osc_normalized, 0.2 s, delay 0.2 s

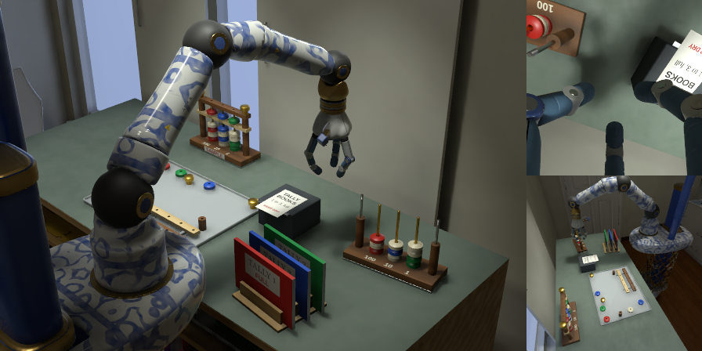R 618 -36 205, 1 0 -100, 7 100 0, 42, tips 0 -29 146, 25 15 147, -25 15 146. Base. Camera -578 -989 1029, 62 61 -49, 70 -72 -1

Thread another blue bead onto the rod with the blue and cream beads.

[-0.028, 0.347, -0.093, -0.005, 0.000, 0.149, 0.41, 0.000, 0.000, 0.000, 0.000, 0.000, 0.000, 0.000, 0.000, 0.000, 0.000, 0.000, 0.000]
